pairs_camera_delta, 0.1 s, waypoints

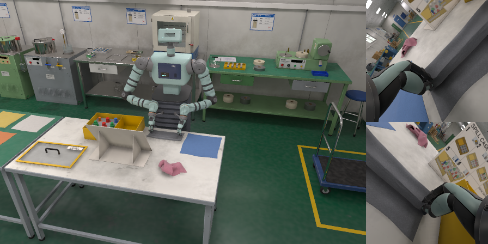R -252 70 2275, 0 86 50, -24 49 -84, 0, tips 10 38 102, 18 46 105, 2 48 105. L -24 94 2235, 0 87 50, 24 -49 84, 0, tips 14 -38 102, 19 -47 105, 3 -45 103. Base. Camera 1232, 1 -87 -50

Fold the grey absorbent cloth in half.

R: position x=+1 y=-3 z=+3 rotation rx=-0.2 ry=-0.2 rz=-0.1 thumb thumb_x=+3 thumb_y=-9 thumb_z=+2 index index_x=+0 index_y=+5 index_z=+0 middle middle_x=+1 middle_y=+5 middle_z=+0 | L: position x=+1 y=-2 z=+4 rotation rx=+0.0 ry=-0.3 rz=-0.2 thumb thumb_x=+0 thumb_y=+10 thumb_z=+1 index index_x=-2 index_y=-4 index_z=+0 middle middle_x=+0 middle_y=-9 middle_z=+2 | base forward=+0 left=+1 turn_left=+0.0
